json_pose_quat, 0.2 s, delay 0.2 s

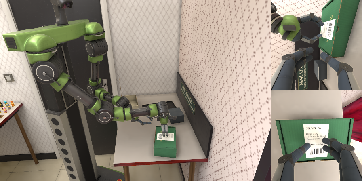R 594 124 968, 12 -4 -99, 26 -96 8, 31, tips 0 -26 146, 12 23 146, -12 23 146. L 469 169 1012, 94 15 -31, -30 -5 -95, 19, tips 0 19 145, 12 -18 146, -12 -18 147. Base. Camera 809 -844 1797, -35 82 -45, 93 36 -6
{"right": {"position": [0.594, 0.124, 0.968], "rotation": [0.031, 0.989, 0.132, 0.059], "gripper": 0.031, "thumb": [0.000, -0.026, 0.146], "index": [0.012, 0.023, 0.146], "middle": [-0.012, 0.023, 0.146]}, "left": {"position": [0.469, 0.169, 1.012], "rotation": [0.448, -0.616, 0.524, -0.382], "gripper": 0.019, "thumb": [0.000, 0.019, 0.145], "index": [0.012, -0.018, 0.146], "middle": [-0.012, -0.018, 0.147]}, "base": [0.000, 0.000, 0.000]}

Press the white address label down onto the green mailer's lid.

{"right": {"position": [0.589, 0.123, 0.947], "rotation": [0.031, 0.989, 0.132, 0.058], "thumb": [0.000, -0.025, 0.146], "middle": [-0.012, 0.022, 0.146]}, "left": {"position": [0.470, 0.168, 1.011], "rotation": [0.448, -0.616, 0.524, -0.381], "gripper": 0.020, "thumb": [0.000, 0.018, 0.146], "index": [0.012, -0.017, 0.146], "middle": [-0.012, -0.019, 0.147]}}
